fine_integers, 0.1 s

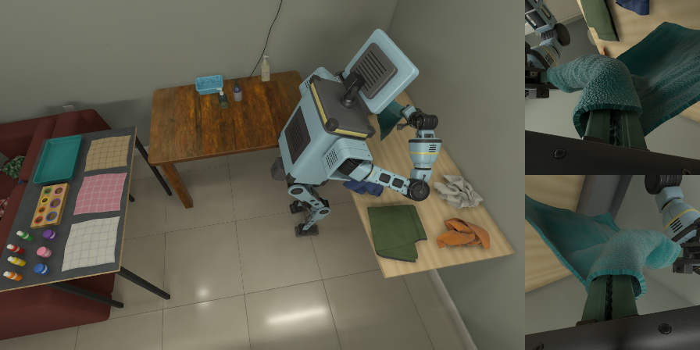R 414 13 1169, 1 85 -52, -58 43 69, 3. L 413 208 1166, 1 -86 -52, 56 43 -71, 6. Base. Camera -406 -939 2207, 5 55 -83, 99 -14 -4
41403,1301,116864,-7617,23807,13313,321,41312,20800,116591,7311,23966,-13483,647,0,0,0

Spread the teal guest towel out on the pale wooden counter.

41426,1275,116833,-7633,23799,13308,0,41329,20812,116566,7327,23959,-13481,690,2,2,0
